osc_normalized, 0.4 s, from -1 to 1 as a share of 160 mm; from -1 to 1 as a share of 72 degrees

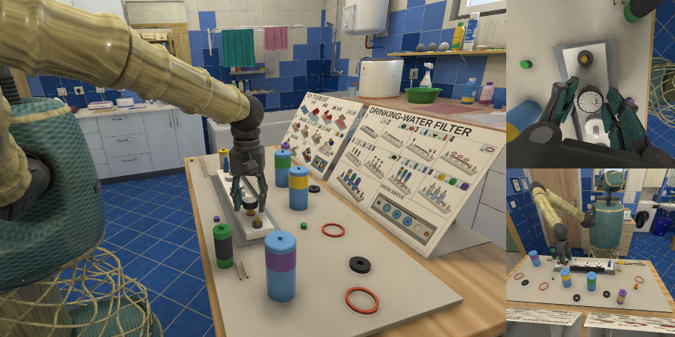R 639 -308 82, 0 0 -100, -92 40 0, 50. Base. Camera 495 -935 431, 22 90 -37, 96 -26 -5

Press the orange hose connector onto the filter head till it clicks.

[0.030, 0.093, 0.223, 0.001, -0.001, 0.017, 0.10, 0.000, 0.000, 0.000]
